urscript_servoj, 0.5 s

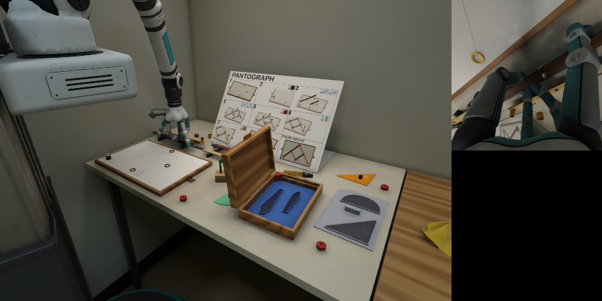R joints -48 70 84 0 26 27, 438 415 818, 0 0 -100, 94 34 0, 12, tips 0 -14 145, 95 -31 143, 6 12 145, -6 12 145, -94 -31 143. Torso joints 863. Base. Camera 35 -615 1266, 48 76 -43, 84 -54 -2
servoj([-0.8293, 1.2144, 1.4678, 0.0063, 0.4593, 0.4786])
rq_move(236)
set_thumb([0.000, -0.014, 0.145])
set_index([0.095, -0.031, 0.143])
set_middle([0.006, 0.012, 0.145])
set_ring([-0.006, 0.012, 0.145])
set_little([-0.094, -0.031, 0.143])
set_torso([0.863])
set_base([0.000, 0.000, 0.0000])

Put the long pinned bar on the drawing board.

servoj([-0.8524, 1.0109, 1.8201, 0.0066, 0.3093, 0.0843])
rq_move(234)
set_thumb([0.000, 0.016, 0.121])
set_index([0.090, -0.030, 0.145])
set_middle([-0.003, -0.013, 0.127])
set_ring([0.003, -0.015, 0.125])
set_little([-0.089, -0.028, 0.145])
